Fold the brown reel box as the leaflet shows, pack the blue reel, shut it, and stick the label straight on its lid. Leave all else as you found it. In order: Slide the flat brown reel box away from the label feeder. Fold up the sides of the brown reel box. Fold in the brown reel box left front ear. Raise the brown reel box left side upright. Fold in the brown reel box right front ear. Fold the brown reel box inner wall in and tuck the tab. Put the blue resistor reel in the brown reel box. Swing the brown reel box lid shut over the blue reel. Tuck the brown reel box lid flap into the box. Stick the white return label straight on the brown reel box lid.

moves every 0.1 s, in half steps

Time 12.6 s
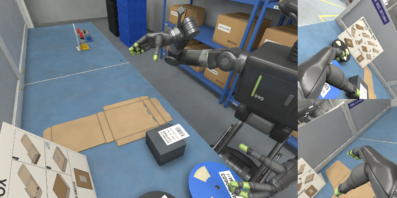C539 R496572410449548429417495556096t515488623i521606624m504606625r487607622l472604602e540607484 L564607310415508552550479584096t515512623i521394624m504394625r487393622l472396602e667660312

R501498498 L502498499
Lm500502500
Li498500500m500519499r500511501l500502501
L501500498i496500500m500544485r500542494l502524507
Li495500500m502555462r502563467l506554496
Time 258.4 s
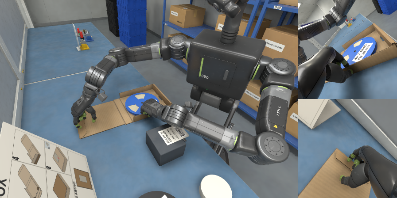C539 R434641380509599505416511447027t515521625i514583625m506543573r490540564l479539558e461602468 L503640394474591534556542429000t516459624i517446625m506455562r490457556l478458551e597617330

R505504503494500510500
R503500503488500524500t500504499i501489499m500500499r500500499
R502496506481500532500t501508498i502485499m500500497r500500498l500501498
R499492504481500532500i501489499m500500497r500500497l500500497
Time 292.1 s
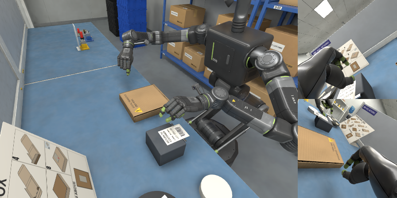C539 R474620454496593463490463408000t515536624i516556625m506544573r490540565l479539558e519605555 L518614363429564473560577524019t515477624i515429625m507456574r490460566l478461560e634617342

B496500502
B483500508
B467499517
B454499523
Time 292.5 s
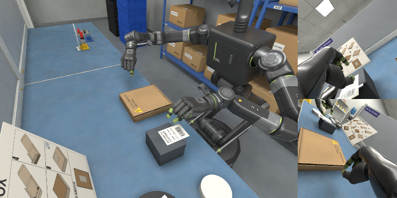C539 R482620453498593463493463407000t515536624i516556625m506544573r490540565l479539558e523605556 L529615364430565470559576526019t515477624i515429625m507456574r490460566l478461560e643617345

B451498525
B458499521
B472499514
hold
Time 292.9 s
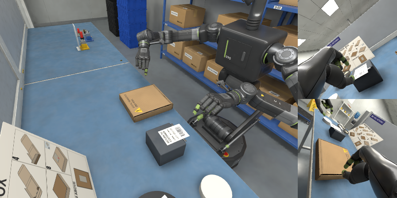C539 R499619453499593462498462407000t515536624i516556625m506544573r490540565l479539558e533605557 L550614367431564467557577528019t515477624i515429625m507456574r490460566l478461560e666617354

hold
hold
hold
hold
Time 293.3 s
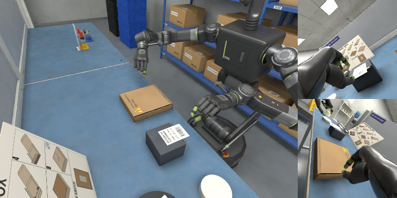C539 R496620452500593463498463407000t515536624i516556625m506544573r490540565l479539558e533605557 L548615366431565467558576529019t515477624i515429625m507456574r490460566l478461560e666617355

hold
hold
hold
hold
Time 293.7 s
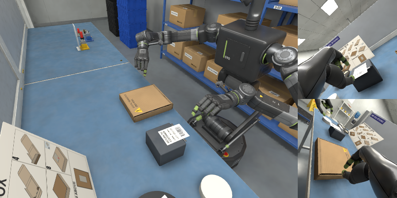C539 R497620453499593463498463407000t515536624i516556625m506544573r490540565l479539558e533605557 L548615366431564467558576529019t515477624i515429625m507456574r490460566l478461560e666617355

hold
L490524494497500505500
Rt500505499i500496498m500500499r500500499 L476552486494498510500t500498500i500502500
Rt500509498i501492497m501500497r500500498l500500498 L466566482495498512500t500495499i500504499l500500499
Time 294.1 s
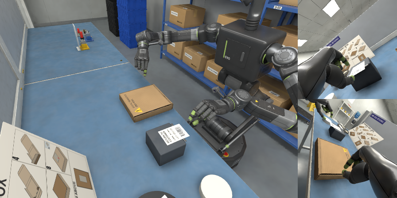C539 R497620453499593463498463407000t515537624i516555625m506544573r490540565l479539558e533605557 L546619364429562465555579527019t515477624i515430625m507456574r490460566l478461560e666621356

Rt501513496i502488495r500500497 L464552481496500509500t500497500i500502500l501500500
Rm500500497r500500497l500500498 L459530480497500505500t500498500i500502500
Rm500500497r500500497l501501498 L460512482t501495499i501506499m500500499r500500499l500500499e467512507
Rt500498501i499504501m500500504r500500504l500499503 L474500488t501500500i500501500m499500500r500500501l500501500
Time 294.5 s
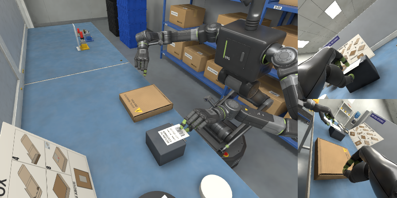C539 R497620453499593463498463407000t515541623i517552624m506544568r490540561l479540555e533605557 L537627360427558464552581526010t515471624i516435625m507457573r490460565l479461559e661628360

Rt500503499i500499499m500500504r500500503l500499503 Lt500495499i500504499r500500499l500500499
Rt501509497i501493497m499500500r500501500l500500499 L502498499t499502501i499498501m500500501r500500501l500500501
Rt502510496i502490496m500500497r500500497 Lt500498500i500502500m501500500r500500499l500499500
Rt501509497m500500497r500500497 Lt500501501i500499501m500500501r500500501l500500501
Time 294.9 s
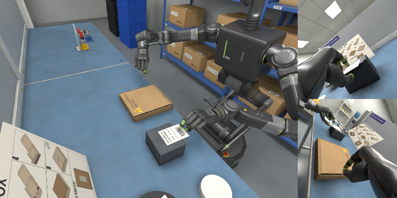C539 R497620453499593463498463407000t515542623i517552623m506544570r490540562l479540556e533605557 L536627360427558464552582526011t515471624i515434625m506457574r490460566l479461559e660627360

Rm500500497r500500497l501501498 Lt500496500i500504500
Rt501509497m500500497r500500497l500501498 Lt500496500i500504500
Rm500500497l500501498 Lt500495500i500505500
Rm500500497r500501497l500500498 Lt500496500i500505500
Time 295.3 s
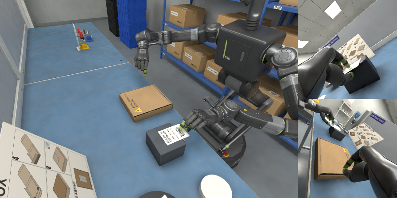C539 R497620453499593463498463407000t515542623i517552623m506544566r491540559l479541553e533605557 L536627359427558464552581526003t515466624i516439625m506457575r490460566l478461560e660627360

Ri501492497m500500497l500501498 Lt500496500i501505500
Rt501508497r499501498 Lt500496500i501505500
Rm500501498r499501499l500501499 Lt500496500i501505500
Rt500495502i499504502m500500510r500499509l501498508 Lt500496500i500505500
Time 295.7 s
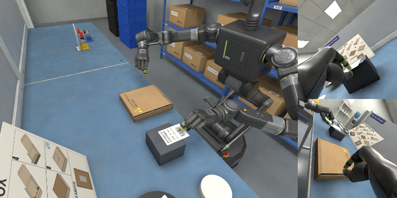C539 R497620453499593463498463407000t515542623i517553624m506545564r490541557l478542551e533605557 L536627360427558464552582526000t515463625i516444626m506457575r490460566l478461560e660627360

Lt500495500i499500500
Rt500496501 Lt500496500i500500499
Rl500500502 Lt500494498i501508498m500500499r500500499l500500499
Rm500500501 Lt501490496i502514495m500500497r500500497l501500497
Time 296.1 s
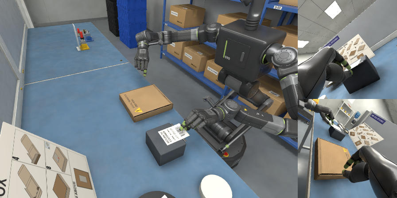C539 R497620453499593463498463407000t515538624i516556626m506544574r490540566l479539559e533605557 L536627360427558464552582526000t515461625i516444626m506457574r490460566l478461559e660627360

Lt501487494i503518493
Lm500500497r500500497l501499497
L502500501500500500500i503515494m500500497r500500497l501500497
L512484505t501489496m500500497r500500497l500500498
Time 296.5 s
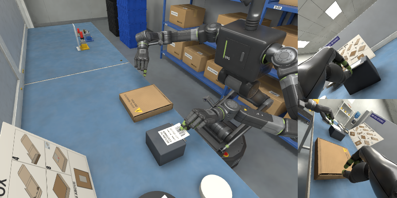C539 R497620453499593463498463407000t515538624i516556626m506544574r490540566l479539559e533605557 L536626359427557463551582526000t515459623i517446626m506457570r490460562l479460555e660627360

L521466511m500500497r500500497l500500498
L531452517i502516494m500500497r500500497l500500498
L541448520i501513494m500500497l500499498
L552448526m500500497r500499497l500499498
